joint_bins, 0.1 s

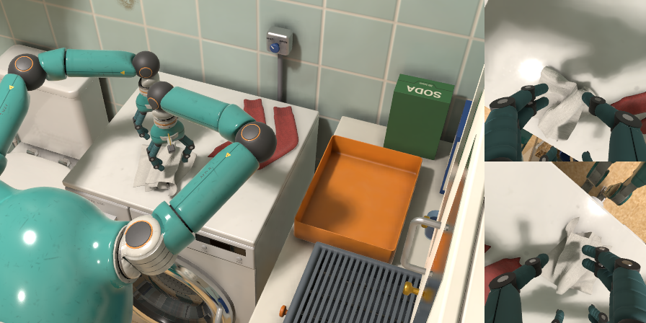R joints 129 60 -85 111 108 -84 -50, 451 -90 941, 1 0 -100, -61 79 0, 50, tips 0 -34 145, 12 33 146, -12 34 146. L joints 134 39 -94 77 -67 83 11, 548 7 939, 0 0 -100, 62 -79 0, 50, tips 0 34 145, 12 -33 146, -12 -33 146. Torso joints 383. Base. Camera -564 -744 2181, 63 28 -72, 37 -93 -3

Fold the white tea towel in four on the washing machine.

124 128 131 122 126 127 98 102 128 128 128 128 128 128 128 128 128 129 133 126 134 130 125 151 102 128 128 128 128 128 128 128 128 128 128 128 128 128
